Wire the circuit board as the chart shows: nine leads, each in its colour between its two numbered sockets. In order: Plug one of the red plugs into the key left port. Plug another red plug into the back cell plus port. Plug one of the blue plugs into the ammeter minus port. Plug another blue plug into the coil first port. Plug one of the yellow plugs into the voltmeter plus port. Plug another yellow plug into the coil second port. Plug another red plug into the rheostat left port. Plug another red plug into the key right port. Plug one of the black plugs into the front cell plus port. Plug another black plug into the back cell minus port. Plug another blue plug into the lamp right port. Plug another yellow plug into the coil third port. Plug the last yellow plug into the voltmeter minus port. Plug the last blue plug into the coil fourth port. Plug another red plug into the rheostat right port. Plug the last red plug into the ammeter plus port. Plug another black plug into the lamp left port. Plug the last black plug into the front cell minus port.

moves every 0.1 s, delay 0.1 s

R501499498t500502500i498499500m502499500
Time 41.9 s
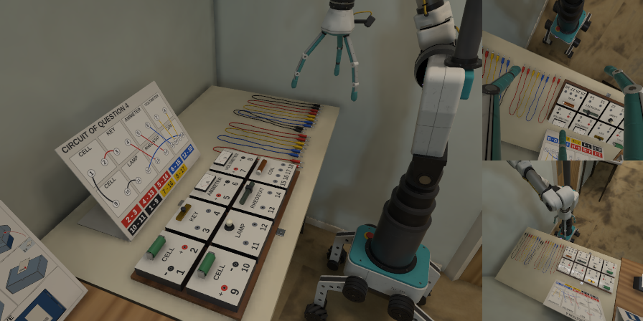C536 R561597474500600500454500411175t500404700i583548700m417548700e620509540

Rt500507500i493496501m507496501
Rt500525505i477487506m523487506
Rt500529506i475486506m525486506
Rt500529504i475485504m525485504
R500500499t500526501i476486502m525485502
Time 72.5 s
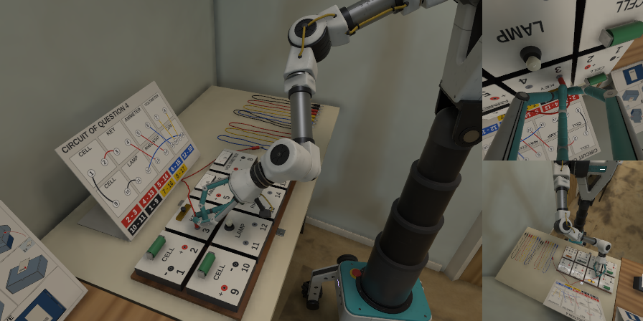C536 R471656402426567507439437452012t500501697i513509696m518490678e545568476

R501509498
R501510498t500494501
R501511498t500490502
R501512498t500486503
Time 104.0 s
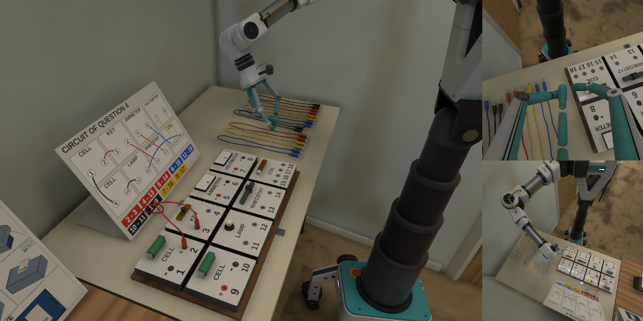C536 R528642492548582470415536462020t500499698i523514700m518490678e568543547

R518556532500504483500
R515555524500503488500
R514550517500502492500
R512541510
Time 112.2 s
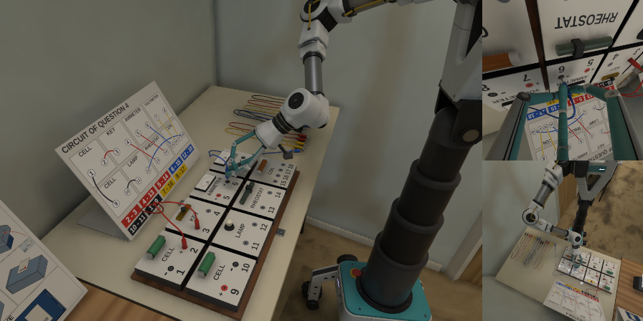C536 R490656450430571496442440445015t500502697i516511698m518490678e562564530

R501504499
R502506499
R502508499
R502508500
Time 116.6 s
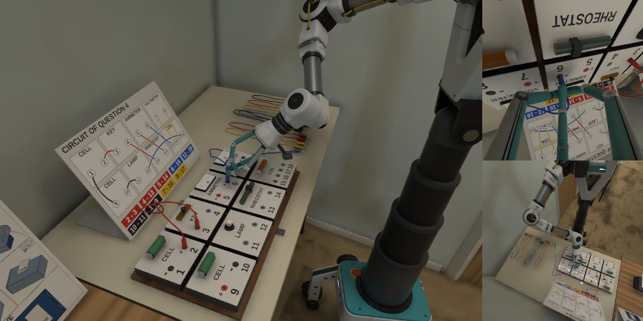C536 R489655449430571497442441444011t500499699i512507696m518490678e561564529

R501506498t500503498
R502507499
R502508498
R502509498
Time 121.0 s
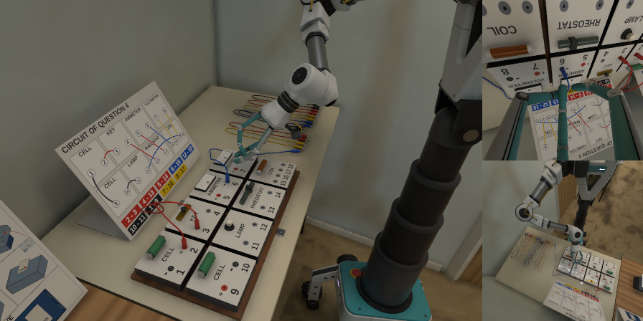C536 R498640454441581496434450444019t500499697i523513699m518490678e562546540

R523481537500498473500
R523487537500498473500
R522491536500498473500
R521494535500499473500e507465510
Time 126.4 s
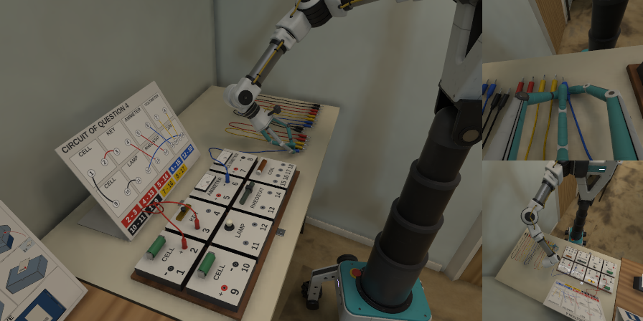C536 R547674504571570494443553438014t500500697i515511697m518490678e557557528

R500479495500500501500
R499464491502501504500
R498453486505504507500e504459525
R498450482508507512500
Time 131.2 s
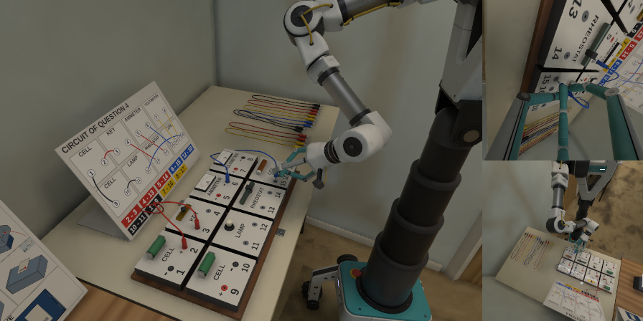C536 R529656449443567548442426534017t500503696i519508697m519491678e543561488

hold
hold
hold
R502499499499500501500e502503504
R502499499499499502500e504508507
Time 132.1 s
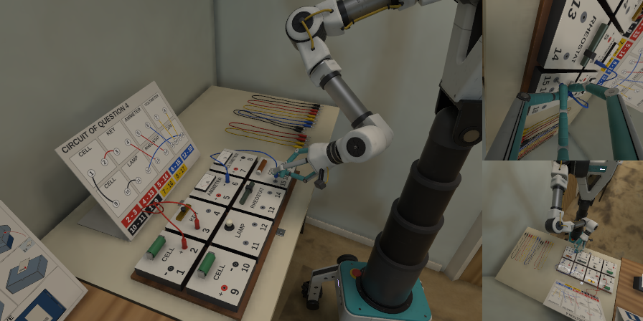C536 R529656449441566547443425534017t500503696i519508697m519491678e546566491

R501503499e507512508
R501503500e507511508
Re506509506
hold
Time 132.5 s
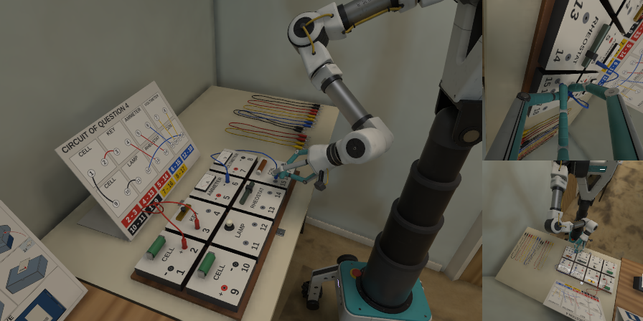C536 R529658449441566547443425534017t500504696i519508697m519491678e548570493

hold
hold
R501504498
R502508498e506510502
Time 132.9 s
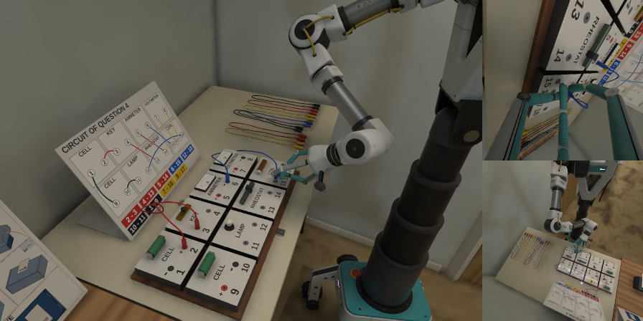C536 R529658449441566547443425534017t500504696i519508697m519491678e548570493

R502509498e509514504
Re510514506
R501504499t500490504
Rt500484506
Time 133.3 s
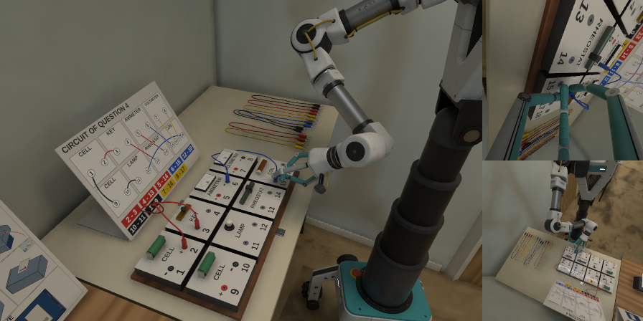C536 R529660448441566547444425534019t500506695i519509697m519492678e551574494

Rt500483506
R501502499t500483505
Rt500495501
Rt500506498
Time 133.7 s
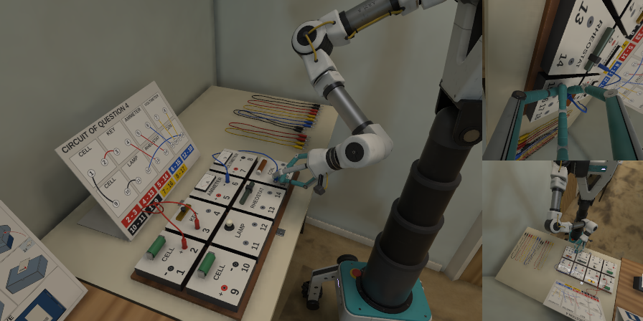C536 R528660448441566547444425534021t500486702i513508696m518490678e551574494

Rt500512496i509505499
Rt500510497i507504499
Rt500511496i507504498
Rt500505498i507504499
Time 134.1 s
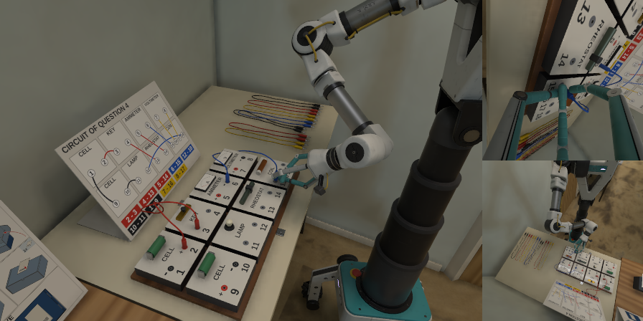C536 R529661448441566547443425534018t500497698i520512695m518490678e551575494

Rt500501500i502501501
Rt500498501i499499503
Rt500498501i495497503
Ri498499502
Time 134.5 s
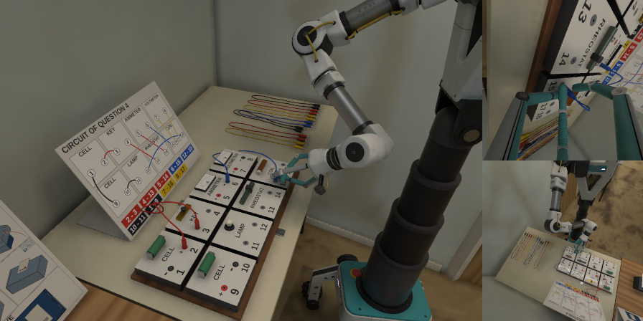C536 R529661448441566547443425534019t500500697i523513697m518490678e551574494

Ri500500502
hold
Ri500500501
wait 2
R500495499504500495500
R499491499508500490500
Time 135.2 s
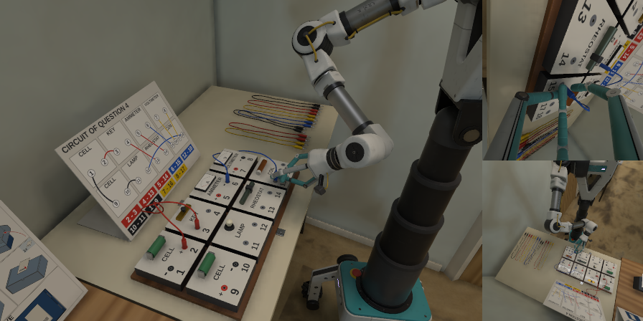C536 R529660448442566547443425534018t500499698i521512699m518490678e551574494

R498486499512501486500
R496485498514501484500
R495487497514501484500
R495490496513501484500
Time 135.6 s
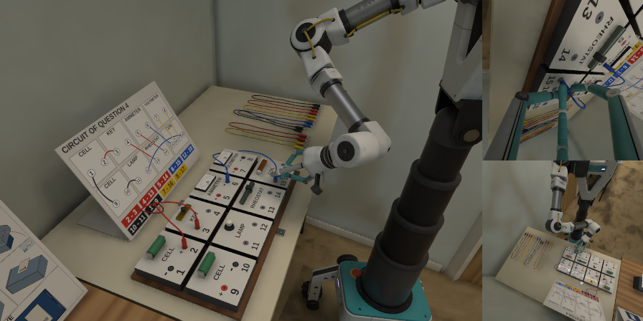C536 R528656449453567557431431524018t500499698i521512699m518490678e549572490

R497494497509501488500
hold
hold
R501499499501500500500
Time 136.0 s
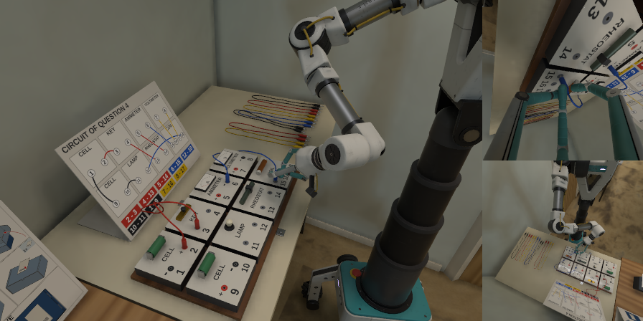C536 R528655449460567562425437520018t500499698i521512699m518490678e548571487

R501499499
hold
Ri490494498
Ri488493496
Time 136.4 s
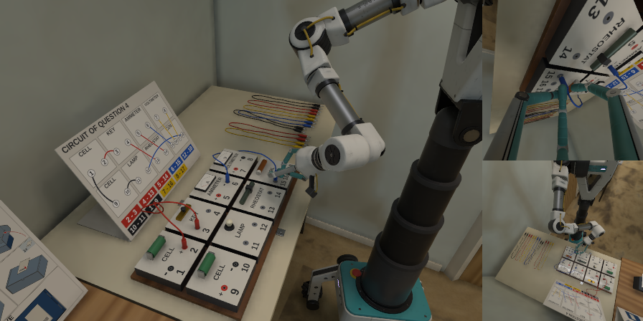C536 R528655449460567563425437519017t500499698i519511699m518490678e548571487

Ri488493496
Ri488493496
Ri488493496
hold
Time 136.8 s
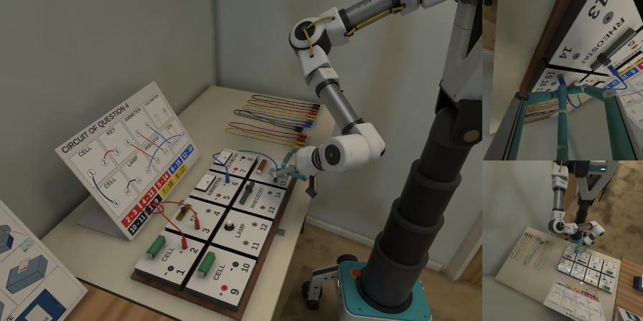C536 R528655449460567563425437519012t500498698i513507697m518490678e548571487

hold
hold
Rt500500499
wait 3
R500500498t500501501
Rt500501502
R499502497t500501502
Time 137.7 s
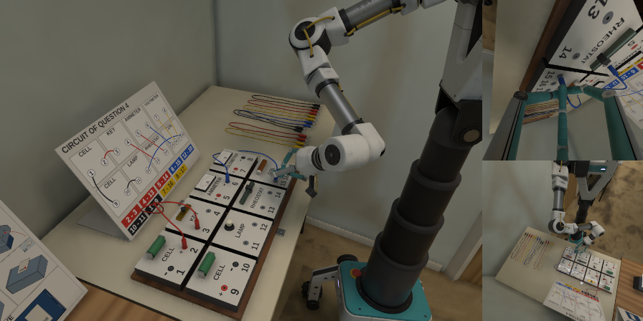C536 R528655449460567563425437519011t500499697i512507697m518490678e548571487

R499504497e498498497
R499505498
R499506498t500497500
R500507498
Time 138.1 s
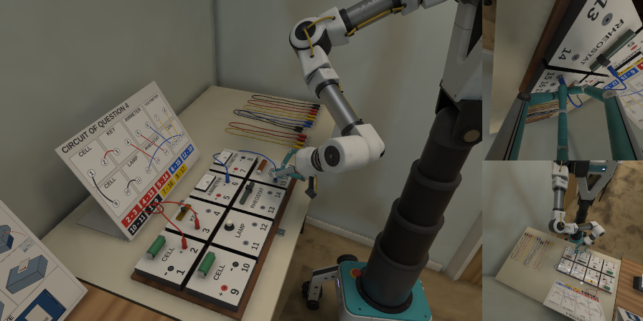C536 R528656448460567563425437519013t500502698i513509698m518490678e547571486

R500508498
R500509498
R500509498t500494502
R500510499t500489504
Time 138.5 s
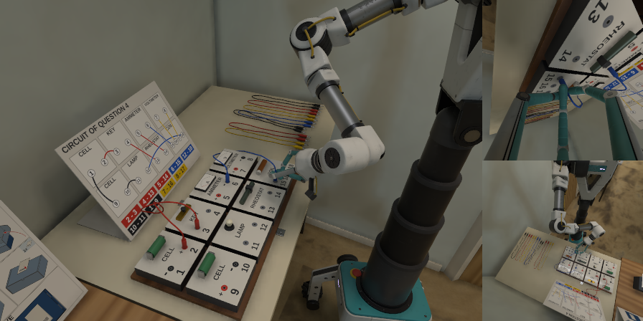C536 R528656448460566563425436519015t500504695i513511698m519491678e548571485

R500511499t500484506
R500513499t500479508
R499514499t500477509
R499514499t500474509
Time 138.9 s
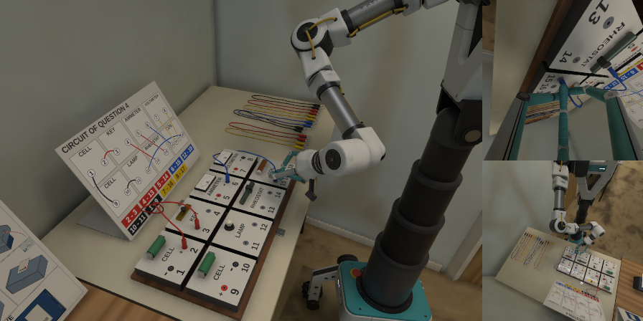C536 R528657448459566563426436519016t500504695i514512698m519491678e548572484

R499513499
R499510500
R499507500
R498503501
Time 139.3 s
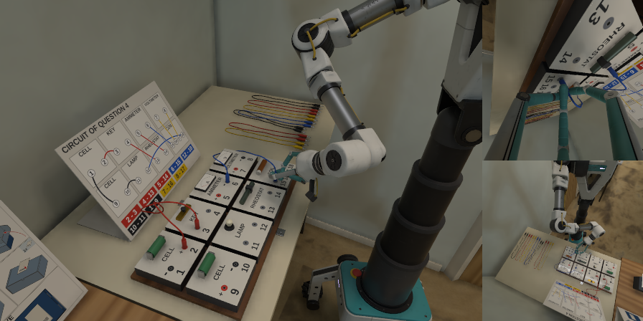C536 R528657448459566563426435519016t500504695i514512698m519491678e548572484

R499501501
R499502501
R499501501t500508497
Rt500519494
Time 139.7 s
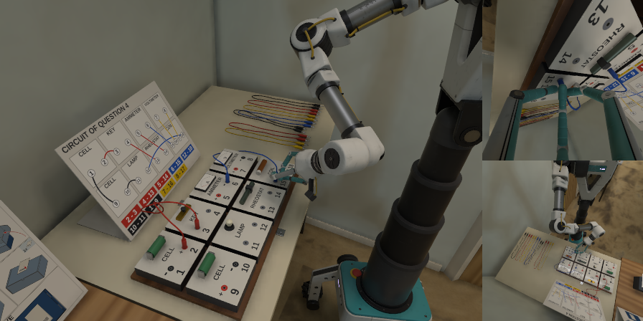C536 R527657448460567563425437519021t500480704i507507696m518490678e548571485

hold
Rt500518493
Rt500524490
R501499499t500525489
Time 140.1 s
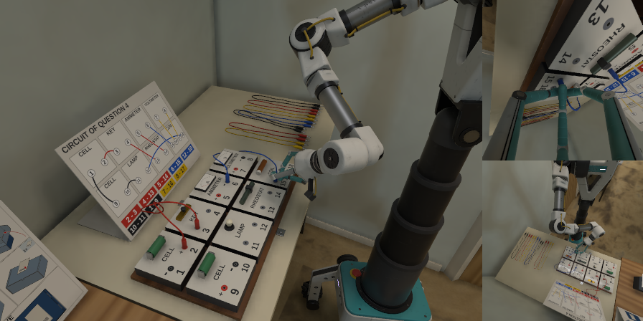C536 R527657448460567562425437519014t500494699i509509697m518490678e548571486

Rt500524489
Rt500521491
Rt500517493i506504500
Rt500512496i510506500
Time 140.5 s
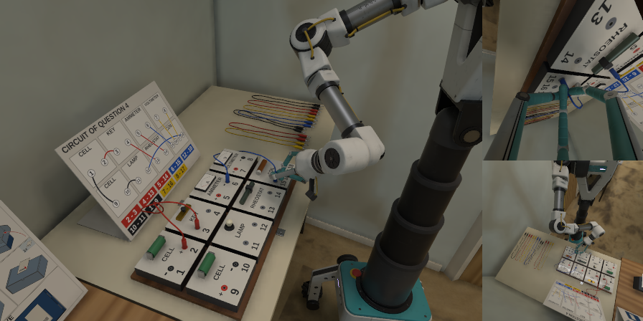C536 R528657448460567563425437519016t500504695i514512698m519491678e548572486

Rt500505499i513508499
Rt500495502i507504499
Rt500487504i498499500
Rt500482505i494496501
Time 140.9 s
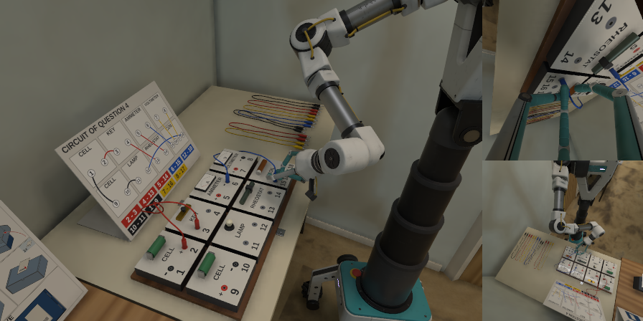C536 R528657448460567563425437519025t500504696i525519697m519492678e548571486

Rt500478506i494497501
Rt500479505i497498500
Rt500501500i499498501
Rt500513497i501498501
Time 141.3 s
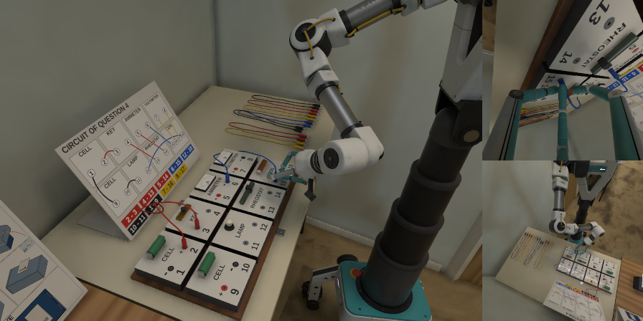C536 R527657448460567563425437519030t500481702i519515698m518490678e548572485

Rt500515496i502498501
Rt500509498i502498501
Rt500508498
Rt500510497
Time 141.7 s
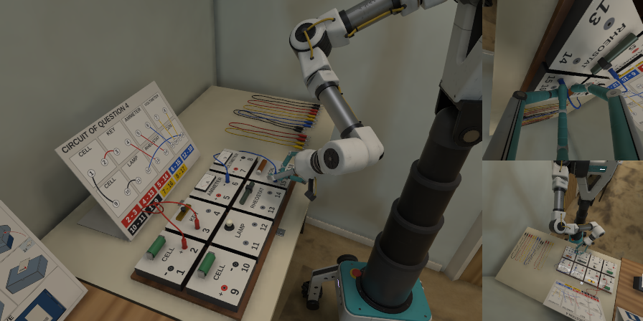C536 R528657448460567563425437519021t500495699i521513699m518490678e548572486

Rt500512495
R500498500t500512495
R501497500
R500496500t500504498
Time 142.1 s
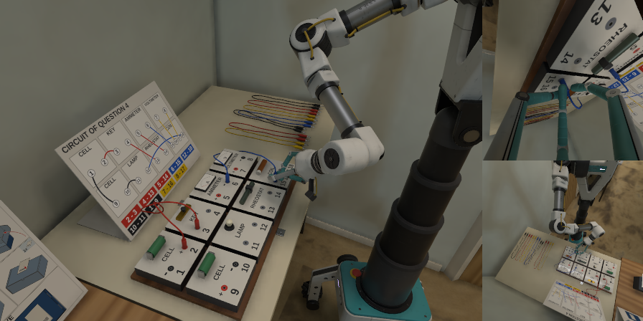C536 R528657448460567563425437519020t500504696i521512699m519491678e548572486

R500495500t500497501
R500495499t500495501
R500496499t500496501
Rt500498501
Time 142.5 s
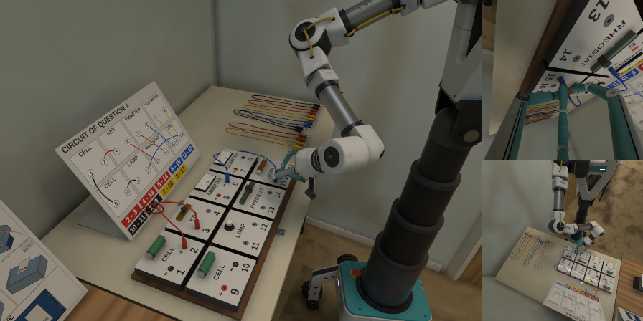C536 R528656448460567563425437519017t500500697i521512699m518490678e548571486

Rt500499501
hold
hold
Ri490494497
Ri488493496
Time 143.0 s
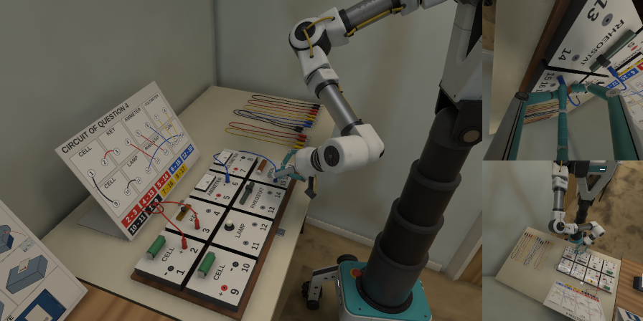C536 R527656448460567563425437519017t500498698i519511699m518490678e548571486

Ri488493496
Ri489493496
Ri489493495
Rt500501499
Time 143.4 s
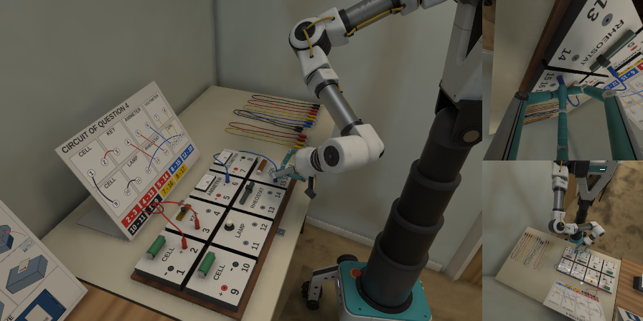C536 R527656448460567563425437519012t500498698i512507697m518490678e548571486

Rt500503499
Rt500504499
Rt500505498
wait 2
R500501498t500501500
R500503498
R500504497t500502500
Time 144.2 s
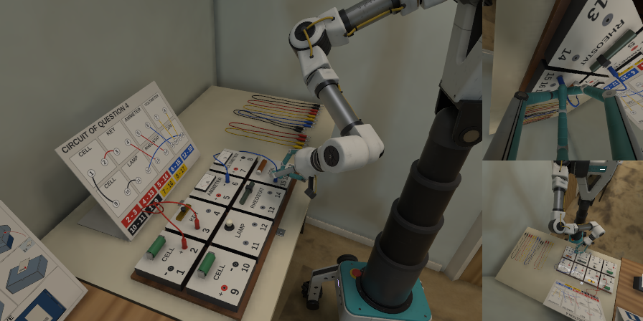C536 R527656448460567563425437519011t500498698i512507696m518490678e548571486

R501506498t500502500
R501507498
R501508498t500499501
R501508498
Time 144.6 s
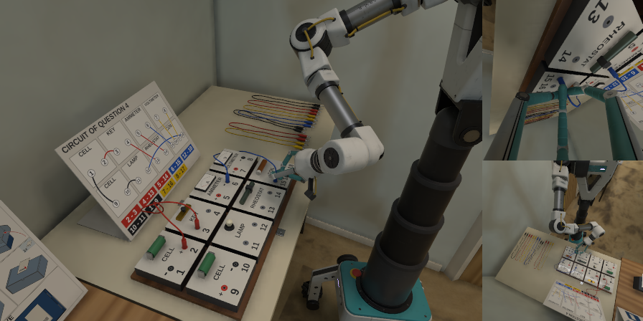C536 R527657448460567563425437519012t500501697i512509696m518490678e548572485

R500509498
R500510498t500495501
R500511497t500491502
R499511497t500485504
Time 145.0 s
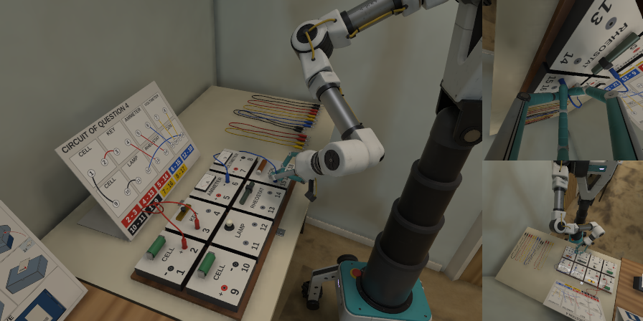C536 R528658448460566563425436519015t500504695i512512696m519491678e549573485

R499512497t500480507
Rt500477509
Rt500476509
R499507497
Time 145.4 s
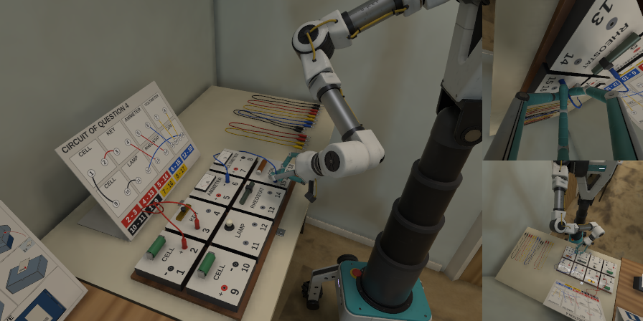C536 R528658448459566563426436519015t500504694i513512696m519491678e549573484

R499503498
R499499499
R499496499e497494505
R500497500
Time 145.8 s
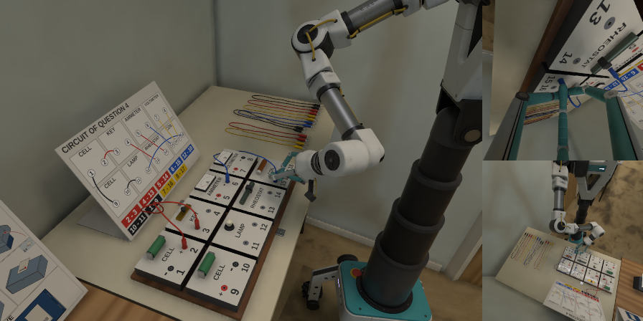C536 R527657448459566563425436519011t500500697i512508696m518490678e548572485

R501499499t500499501
Rt500504500
Rt500507498
Rt500507498
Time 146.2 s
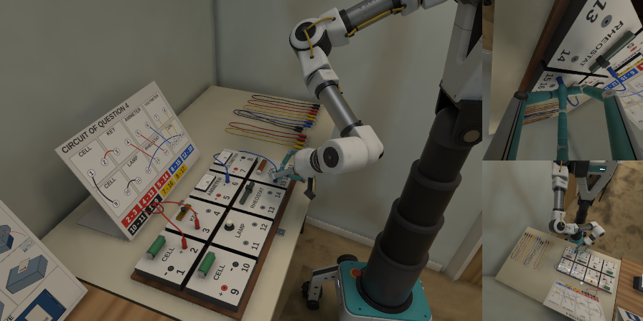C536 R527656448460567563425437519012t500498699i512507696m518490678e548571486

Rt500507497
Ri513507499
Rt500506496i512506498
Ri512505498
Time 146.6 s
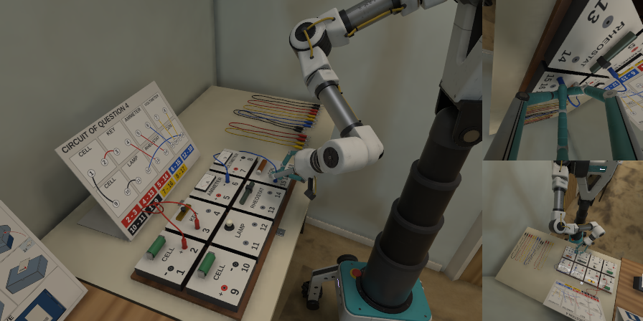C536 R527657448460567563425437519015t500501697i517510695m518490678e548571486

Rt500501498i507504500
Rt500498500i501501501
Rt500496502i499500502
Rt500495503i497499501
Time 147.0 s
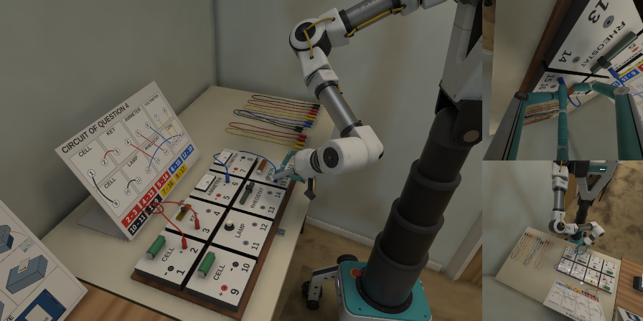C536 R527657448460567563425437519021t500500696i525515695m518490678e548571486

Rt500495505
hold
Rt500498503
Rt500498500
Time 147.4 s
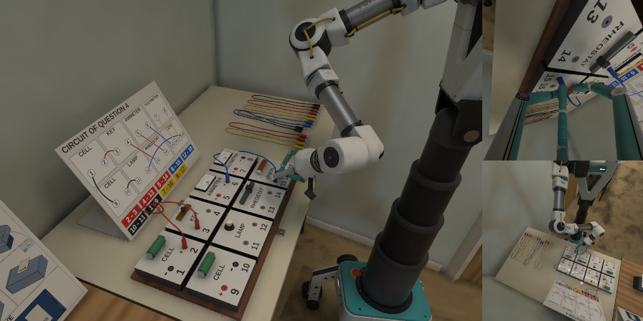C536 R527656448460567563425437519020t500498700i523514696m518490678e548571486

Rt500499498
Rt500499496
Rt500499495
Rt500500497
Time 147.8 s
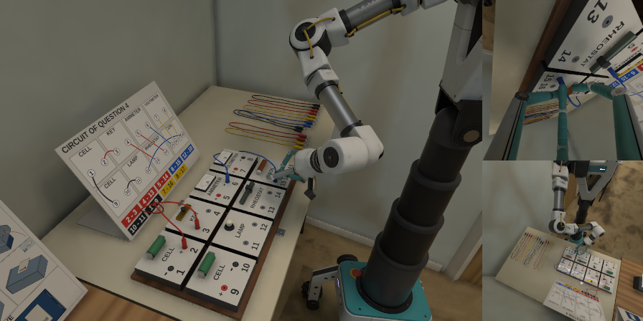C536 R527657448460567563425437519021t500497696i523514696m518490678e548571486

Rt500502499e492486494
Rt500503503e485472485
Re480461478
Re480456473
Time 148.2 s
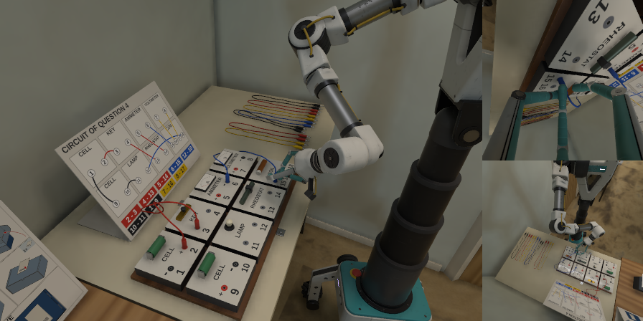C536 R527657448460567563425437519019t500499696i523514696m518490678e544565482

R500499499500500500500e482455470
Re486460472
hold
hold
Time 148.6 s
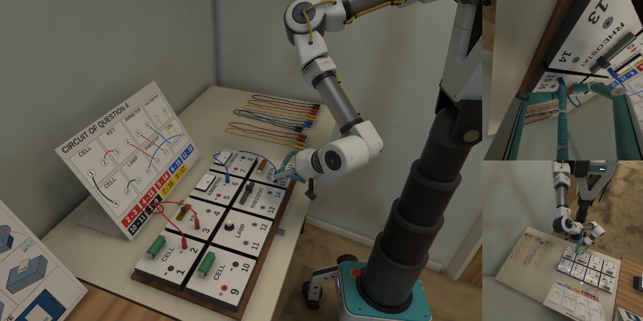C536 R527656448459566563425437519019t500500697i523514696m518490678e539553473

hold
hold
R504493495
R507485490
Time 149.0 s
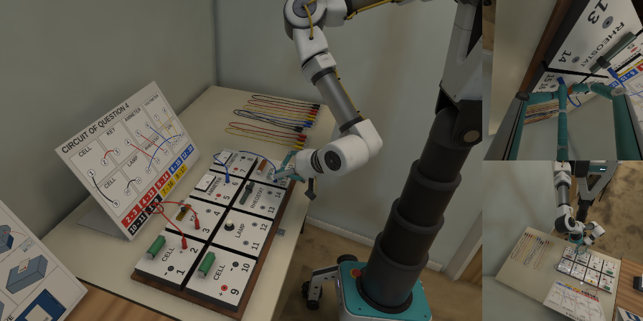C536 R527656448460567563425437519019t500500697i523514696m518490678e539552473

R510470489498499498500e495482503
R510457493496498496500i500500501e492469514
R508450506492496491500i500500502e490455539
R505450519489494487500i500499503e493449561
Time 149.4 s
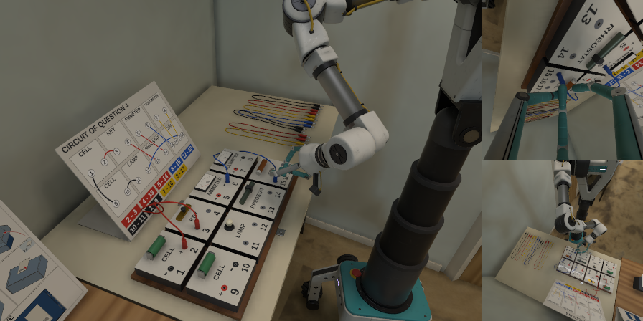C536 R530647445460569560423439520019t500500697i523514696m518490678e537544476

R504459532486493484500e500449580
R504469540485492483500
R505479543484492483500i500500501
R505486543484492483500
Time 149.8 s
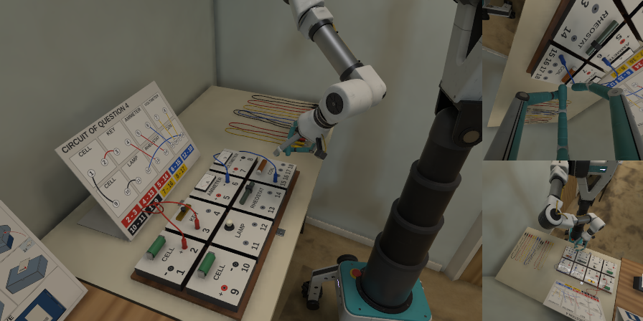C536 R532636454469583546413456521019t500500697i523513699m518490678e539529503

R504491542484492483500e538483593
R503494541484492483500e548492592
R503496540484492483500e552496584
R503498539484492483500
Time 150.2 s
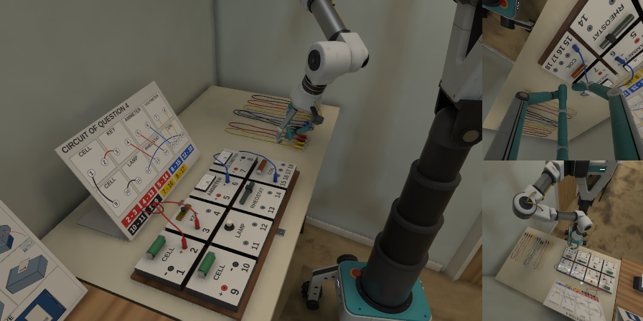C536 R534634467483595527404477519019t500500697i524513700m518490678e552524532

R502501538484492483500
R502503538484492483500
R502506538484492483500
R501508537484492483500
